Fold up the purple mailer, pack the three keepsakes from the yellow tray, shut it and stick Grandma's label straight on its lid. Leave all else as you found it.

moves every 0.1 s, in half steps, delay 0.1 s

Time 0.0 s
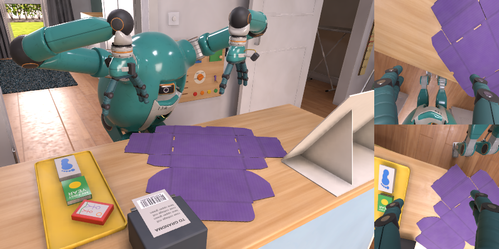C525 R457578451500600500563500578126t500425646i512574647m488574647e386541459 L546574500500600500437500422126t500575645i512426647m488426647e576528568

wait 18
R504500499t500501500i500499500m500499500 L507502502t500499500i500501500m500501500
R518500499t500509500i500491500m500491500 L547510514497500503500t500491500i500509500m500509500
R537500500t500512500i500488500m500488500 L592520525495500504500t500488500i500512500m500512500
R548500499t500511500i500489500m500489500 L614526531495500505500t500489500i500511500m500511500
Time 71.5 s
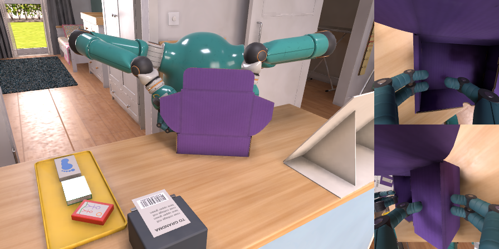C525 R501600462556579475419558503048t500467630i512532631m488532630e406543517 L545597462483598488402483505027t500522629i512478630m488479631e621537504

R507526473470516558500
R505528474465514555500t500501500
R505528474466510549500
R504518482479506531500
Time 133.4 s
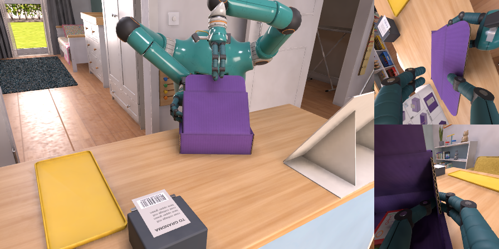C525 R499593466493523403400502508000t500493644i512506645m488508646e447532529 L527558473500591458499542591042t500529645i512471647m488470646e594519524

L500540515496500499500t500504501
L500542508498500499500t500506502
L500544500498500499500t500508502
L500544494498500499500t500509503
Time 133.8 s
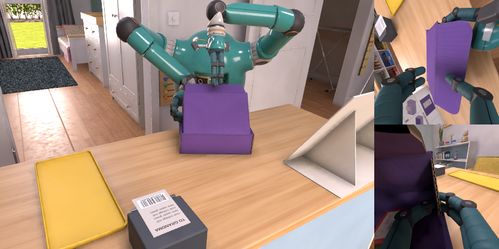C525 R499593466493523403400502508000t500493644i512506645m488508646e447532529 L527565476501589455499545589038t500526644i512471647m488470646e597521523

L501538487500500500500t500510503
L502534483506500500500t500511503
L502530479513500501500t500509502
L502528477519500501500
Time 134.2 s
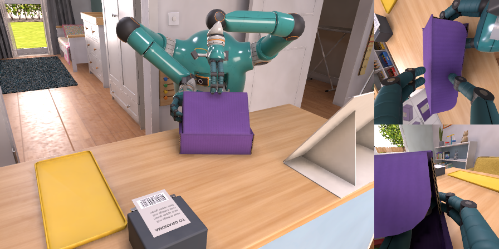C525 R499593466493522403400502508000t500493644i512506645m488508646e447532529 L527572473500590457499543590046t500533646i512471647m488470646e598524521

L499522475523500500500
L500520477521500501500t500501500
L500512485513500501500t500499499
Lt500497499
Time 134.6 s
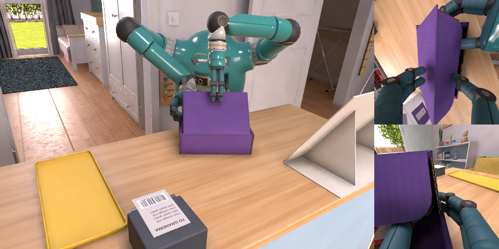C525 R499593466493522403400502508000t500493644i512506645m488508646e447532529 L527576469500596472498528596050t500537647i512471647m488470646e594529519

Lt500496499
Lt500495500
Rt500516491i500485492m500488495 Lt500500499i500504500m500504501
R499500504t500506498i500495498m500496499 Lt500497499i500503499m500502500
R500498508t500499500i500501500m500501500 Lt500494499i500505499m500504499
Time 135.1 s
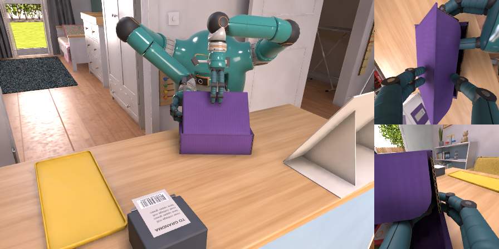C525 R499592466493522403400502508000t500493644i512506645m488508646e447532529 L527576469500596473498527596048t500535646i512471647m488470646e593529519

R499492521508500500500t500498500i500502500m500502500 Lt500493499i500504499m500503499
R501488535517500502500t500497499i500503499m500503499
R500486546521500502500t500496499i500503499m500504499
R499486550527500501500t500487500i500514500m500512500
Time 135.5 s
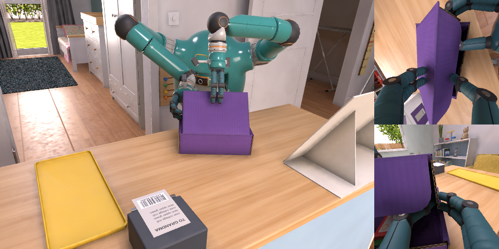C525 R499591470493528404400502508003t500490645i512509646m488511646e445529531 L527576469500596472498528596044t500534645i512473646m488473646e593529519

R487486549535500501500t500487501i500515501m500512501e457472539
R475484544540498503500t500489501i500511501e438480548
R457478526529490509500i500505501e418500556 L499502498
R446470508513480511500e406516565
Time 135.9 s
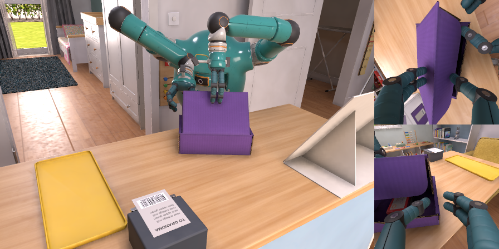C525 R497588481493551414400499508028t500478645i512522646m488522646e436523539 L527576469500596472498528596044t500534645i512473646m488473646e593529519

R438470500506476513500e404528572
R439470496505474517500e417526575
R446474486505468532500e440524560 L499508504493500498500
R456478477503460549500e461520540 L501514510485500498500
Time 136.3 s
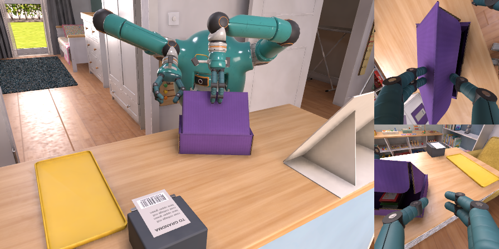C525 R485582483501557418401489491031t500475645i512524647m488523646e417528554 L527576469500596472498528596044t500534645i512473646m488473646e593530519

R459482472503456557500e472516528 L500522515479500499500
R461482471503454557500e480510524 L501528518475500499500e522490506
R460484474503454557500 L499532519473500499500e521490507
R460482474503456557500 L498532517473500499500
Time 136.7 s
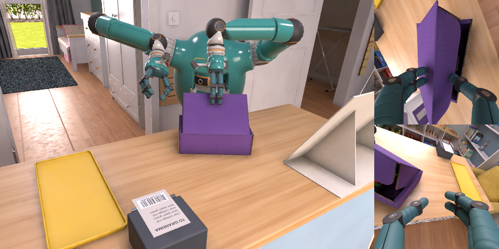C525 R475578478504561421420455461031t500475645i512524647m488523646e410531562 L527579472501591458499542591043t500533645i512473646m488473646e597528519

R461482471503456557500e492508508 L500532515475500499500
R461484471503456557500 L499530513477500500500
R466486476503462549500 L501526510481500499500
R474486482502470539500 L500520506485500500500
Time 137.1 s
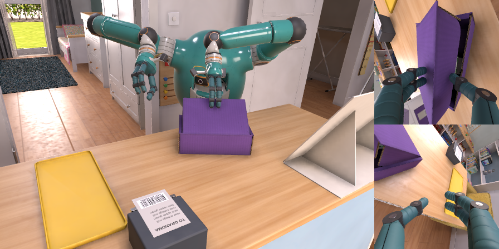C525 R467574472503565424462431439031t500475645i512524647m488523646e408532564 L527585475501581441499559581043t500533645i512473646m488473646e599527520

R487494489502482522500 L499512504492500500500
R495498495500494508500
R499500498 L500504500
hold
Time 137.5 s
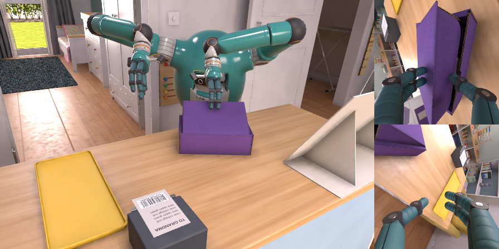C525 R463573470502567426484427433031t500475645i512524647m488523646e408532564 L527587475501576435499565576043t500533645i512473646m488473646e599528520

hold
hold
R503506481499494502500t500501500i500499500m500499500 L502510499500502500500t500498500i500502500m500501500
R503512460497490503500t500506499i500495499m500495499 L504516499504504501500t500499500i500501500m500500501
R505516451495488504500t500503500i500497500m500497500 L504514501515502500500t500501500i500498500m500498500
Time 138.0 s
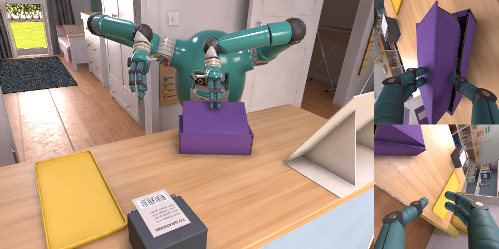C525 R463573468503567425486426434031t500475645i512524647m488523646e409532563 L527588476501576435499565576043t500533645i512473646m488473646e599528520

R505514451495488505500t500505499i500496499m500496499 L504508505527500499500t500502500i500498500m500498500
R504512453495488505500t500512496i500491497m500491497 L501506510533500499500t500503500i500497500m500497500
R504512453495488504500t500503500i500498500m500498500e516498477 L501510512537500500500t500506500i500492500m500492500
R506512453495488504500t500507498i500494499m500494499 L499510513542500501500t500504500i500492499m500492499
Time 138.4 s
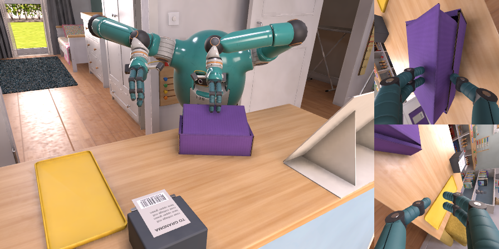C525 R464576458507564424494424435019t500482644i512518645m488518645e412533558 L527590477500586448500552586050t500535645i512468647m488468647e600529519

R506512453495488504500t500494503i500504502m500504502 L499512511542500501500i500493499m500493499
R504514453497490503500 L500516506537500500500i500495500m500495500
R504514453497490503500t500494502 L501518504531500500500
R506512453495488504500 L501518504523500500500i500499500m500499500
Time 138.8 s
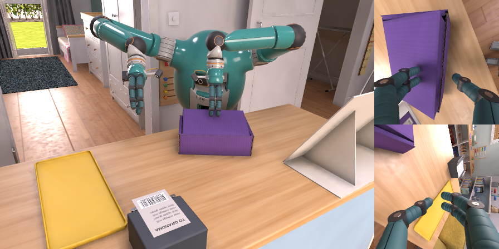C525 R465579447512562423502422437018t500482645i512518646m488517646e415534552 L527592480500597475500525597063t500539645i512459646m488460646e598533517

R504514453495488504500 L501518502513500501500
R503512451495488504500 L501518502506500500500i500502500m500502500
R504512453495488505500 L501516502
R503510460495490504500 L500510500i500504501m500504501
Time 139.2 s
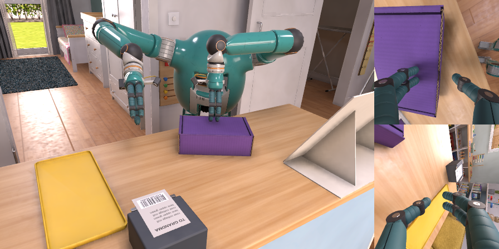C525 R466581437517560422509420440022t500480645i512519646m488519646e419536546 L527595480500599485500515599065t500539645i512458646m488458646e597537516

R504508468497492503500 Li500504501
R501506481 Li500505501m500505501
L501508502
Li500505500m500505500
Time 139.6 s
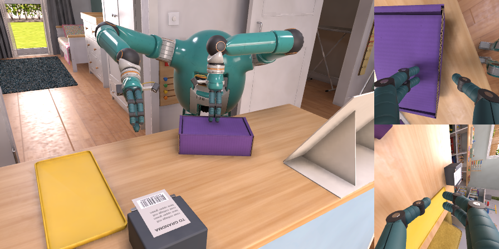C525 R467583430520559422515419443022t500480645i512519646m488519646e423538542 L527596480500599485500515599063t500539645i512459647m488459647e597537516

R500500500 Li500505500m500505500
L502502501504496501500t500496501i500506500m500506500
L511472503510480506500t500490501i500512500m500512500
L523442502513462511500t500494500i500512500m500512500e522474513
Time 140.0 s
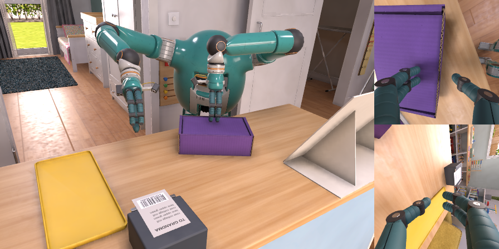C525 R466583430520559422515419443022t500480645i512519646m488519646e423538542 L528595480499599486497514599058t500537645i512462647m488462647e597537516

L537440500517442518500t500495500i500505500m500505500e537472515
L546458502521426523500
L550472501523420525500t500492499i500504499m500504499
L550478501523418525500t500498500i500502500m500502500
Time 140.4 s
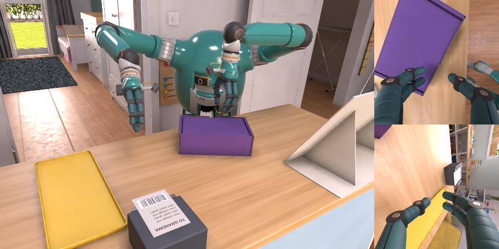C525 R467583430520559422515419443022t500480645i512519646m488519646e423538542 L536584481489599497452497588044t500531646i512470647m488470647e605532519

L549478503521418525500t500494499i500505499m500505499
L549478503521420525500t500502500i500501500m500501500
L551480503524418527500i500499500e576496537
L549482503523420525500i500499500m500499500
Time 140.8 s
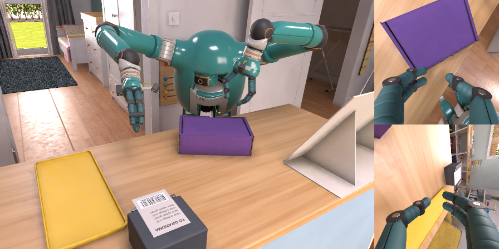C525 R467583430520559422515419443022t500480645i512519646m488519646e423538542 L546579481470595501414473542037t500527645i512473646m488473646e621533523

L542482503518430522500
L532486504515446517500
L519492501509470510500
L506498500
